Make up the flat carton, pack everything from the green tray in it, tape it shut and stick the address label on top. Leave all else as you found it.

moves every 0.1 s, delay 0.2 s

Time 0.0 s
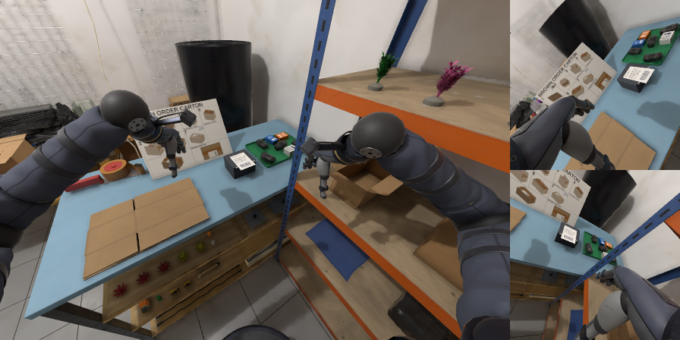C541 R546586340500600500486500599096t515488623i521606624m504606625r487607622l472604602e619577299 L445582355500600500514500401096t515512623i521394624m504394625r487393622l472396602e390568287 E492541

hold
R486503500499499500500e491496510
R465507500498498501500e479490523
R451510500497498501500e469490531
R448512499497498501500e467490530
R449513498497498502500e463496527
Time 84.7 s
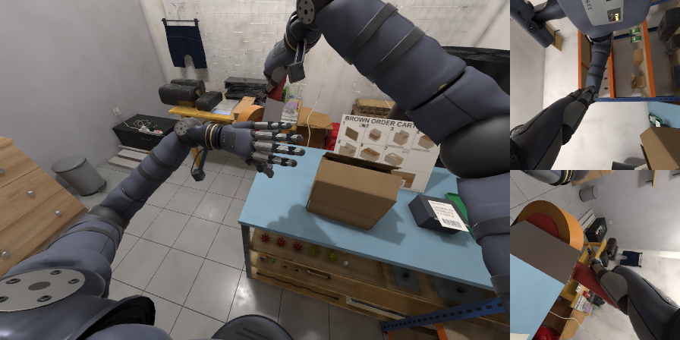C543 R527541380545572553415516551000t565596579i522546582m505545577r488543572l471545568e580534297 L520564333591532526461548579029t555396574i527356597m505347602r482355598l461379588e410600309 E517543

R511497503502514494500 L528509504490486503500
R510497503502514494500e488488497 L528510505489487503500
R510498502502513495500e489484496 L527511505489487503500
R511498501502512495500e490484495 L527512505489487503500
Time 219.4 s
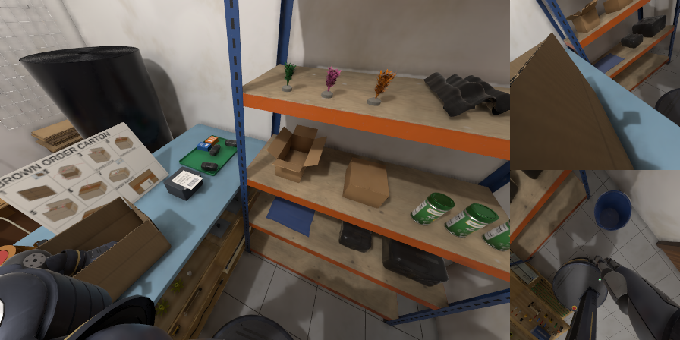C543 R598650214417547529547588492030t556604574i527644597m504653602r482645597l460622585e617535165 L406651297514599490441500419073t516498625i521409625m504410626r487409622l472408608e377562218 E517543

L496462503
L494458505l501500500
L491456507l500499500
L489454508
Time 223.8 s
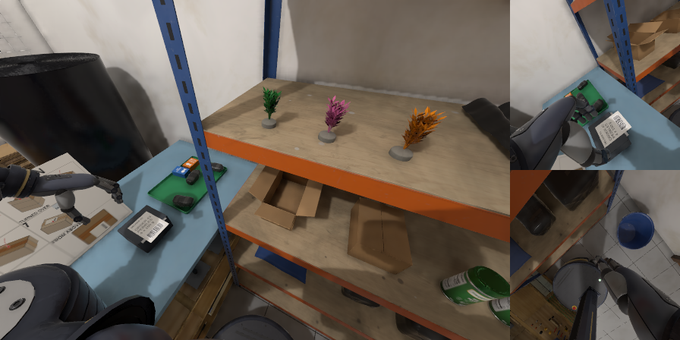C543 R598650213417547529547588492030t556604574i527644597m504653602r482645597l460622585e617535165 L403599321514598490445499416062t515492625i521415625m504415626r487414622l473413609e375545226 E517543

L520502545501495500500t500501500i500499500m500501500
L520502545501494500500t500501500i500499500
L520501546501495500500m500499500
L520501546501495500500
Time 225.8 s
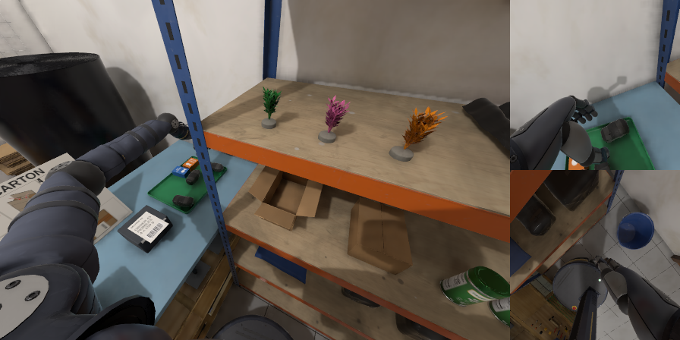C543 R598650213417547529547588492030t556604574i527644597m504653602r482645597l460622585e617535164 L445624416517598495476499403060t515490625i521416625m504415626r487415622l473413609e404573318 E517543

hold
hold
L499500500
L500502500
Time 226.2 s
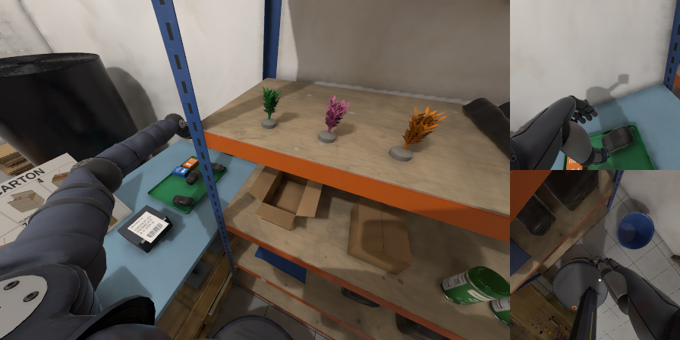C543 R598650213417547529547588492030t556604574i527644597m504653602r482645597l460622585e617535165 L446626421517599496477500403060t515490625i521416625m504415626r487415622l473413609e411574323 E517543

L502507500
L504514499
L506523498500501500500
L508531497
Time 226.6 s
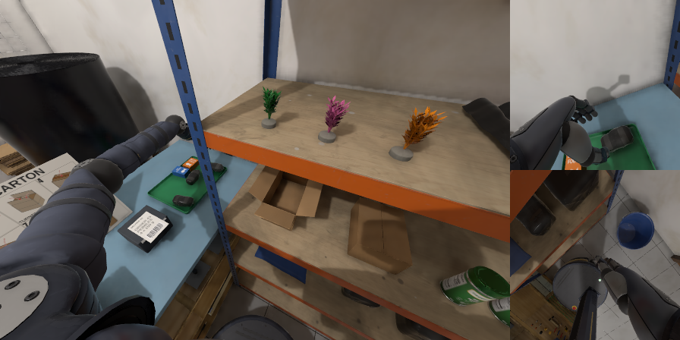C543 R598650213417547529547588492030t556604574i527644597m504653602r482645597l460622585e617535165 L447628421517599496477500403060t515490625i521416625m504415626r487415622l473413609e411575323 E517543

L509532497500501500500e507511500
L507530498500501500500e508510501
L505526499e509511501
L502523499e508510500
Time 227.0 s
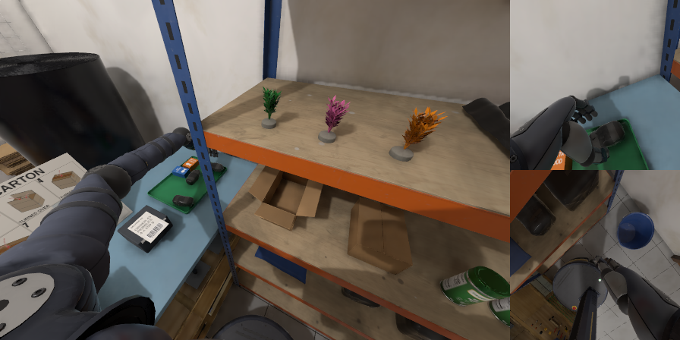C543 R598650213417547529547588492030t556604574i527644597m504653602r482645597l460622585e617535164 L450640420516599496476500403060t515490625i521416625m504415626r487415622l473413609e414580323 E517543

L500516500
L499511500
L500506500
Lr500501500
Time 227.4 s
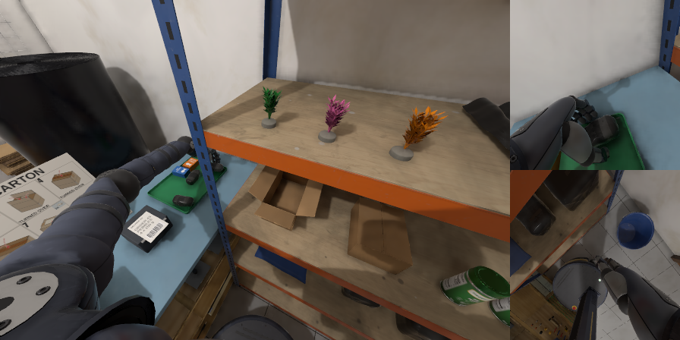C543 R598650213417547529547588492030t556604574i527644597m504653602r482645597l460622585e617535164 L451649419517599496476500403060t515490625i521416625m504415626r487415622l473413609e418584323 E517543

hold
Lr500502500
Lt500496500i500504500m500505500r500501500l500505500
Li500505500r501500500l500506500
Lt500496500i500505500m500501500r501500500l500505500
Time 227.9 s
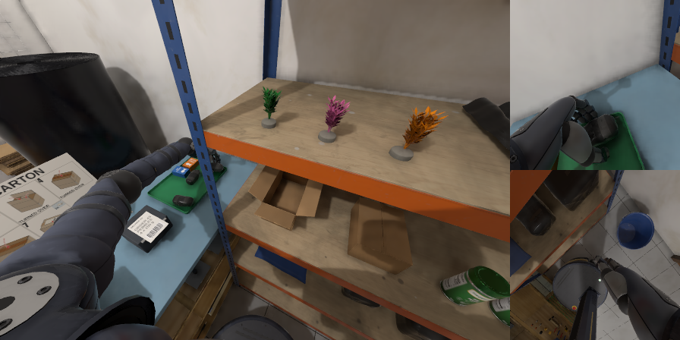C543 R598650213417547529547588492030t556604574i527644597m504653602r482645597l460622585e617535164 L451651419517599496475500403060t515490625i521416625m504415626r487414622l473413609e418585323 E517543

L500500499500500500500t500496500i500505500r500500499l500505500
Lt500496500i500505500r499500500l500506500
Lt500496500i500501500l500505500
Lt500496500i500499500l500505500
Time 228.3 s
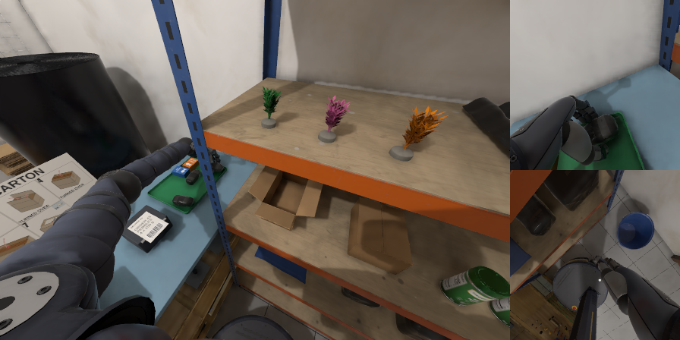C543 R598650213417547529547588492030t556604574i527644597m504653602r482645597l460622585e617535164 L451651419516599496475500403051t515485625i521421626m504416626r488413621l473422609e418585323 E517543

Lt500499500i500502500l500498500
Lt500493499i500506499m500503499r500501500
Lt501485497i500511499m500506499r500502500l500497500
Lt502480496i500513498m500507499r500503500
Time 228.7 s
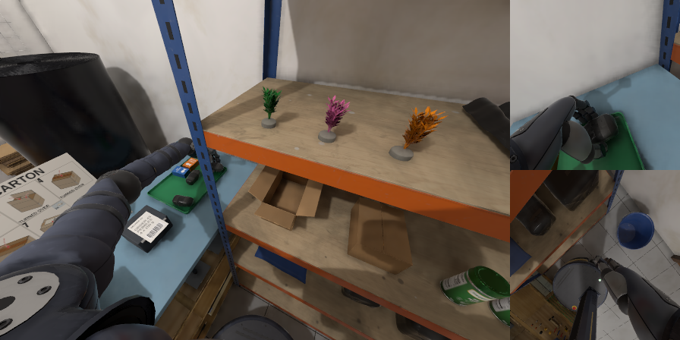C543 R598650213417547529547588492030t556604574i527644597m504653602r482645597l460622585e617535164 L451651419516599496475500403049t515483625i521421626m504416626r487413622l473425609e418585323 E517543

Lt502485496m500506499r500503500l500502500
Lt502482496i499514498m500509499r500503500
Lt502483496
Ll500503500
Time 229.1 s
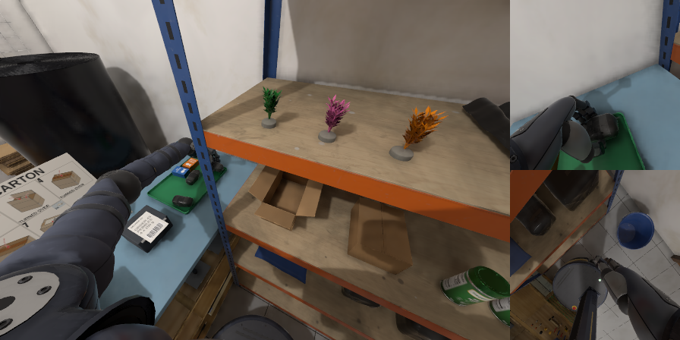C543 R598650213417547529547588492030t556604574i527644597m504653602r482645597l460622585e617535164 L451651419516599496475500403041t515477624i522424625m504419625r487415622l472423609e418585323 E517543

Lt503482496
hold
hold
hold
hold
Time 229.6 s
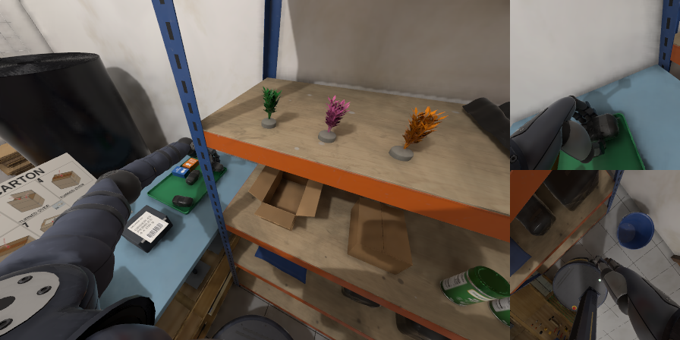C543 R598650213417547529547588492030t556604574i527644597m504653602r482645597l460622585e617535164 L451651419517599496475500403040t514478624i521426626m504419626r487415622l472424609e418585323 E517543

L499499500
L499493500i499511498r500503500l502503500
L499485499
L499473496500500500500
L496466492500501500500m500503499r500503500
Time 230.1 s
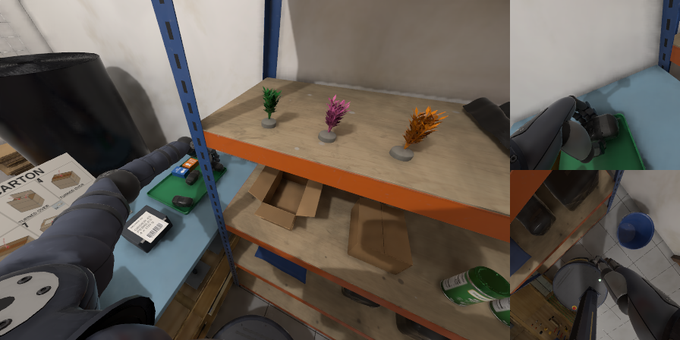C543 R598650213417547529547588492030t556604574i527644597m504653602r482645597l460622585e617535164 L451649419517599495475500403038t515478624i521426626m504422625r487417622l472425609e418584323 E517543

L491466482500502500500t501484496i500510498l501501500
L486468472500504500500t500482496i500511498r500503500
L483471465500505500500r500503500
L483472463500505500500t500480495i500514497m500506499
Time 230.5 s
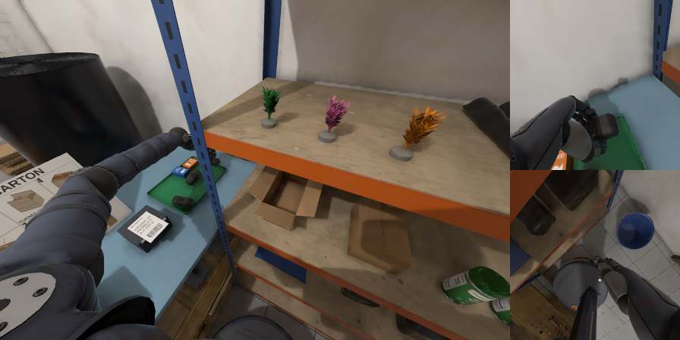C543 R598650213417547529547588492030t556604574i527644597m504653602r482645597l460622585e616535164 L448635413516599495473500404038t516477624i521426626m504423625r487420622l472426609e408578319 E517543

L483472462500505499500e466481472
L483472462499505499500e469480470
L483472463499505500500e473481470
L483472463499505500500e475481468
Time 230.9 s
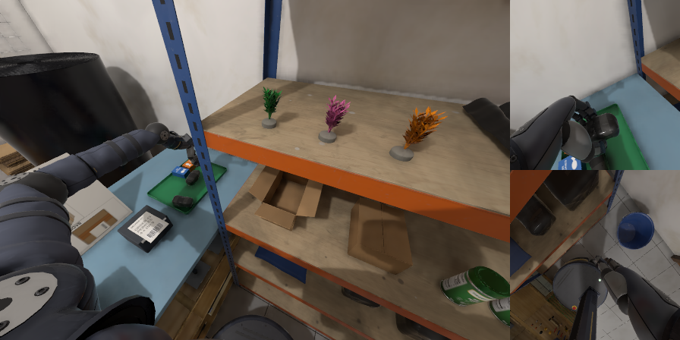C543 R598650213417547529547588492030t556604574i527644597m504653602r482645597l460622585e617535164 L441623397516599495466501406038t516477624i521426625m504423625r487420622l472426609e391571307 E517543

L482472463499505499500
L482472463499505499500
L482474462500505500500
L482477461500505500500t499480495m500505499r501503499l502501500
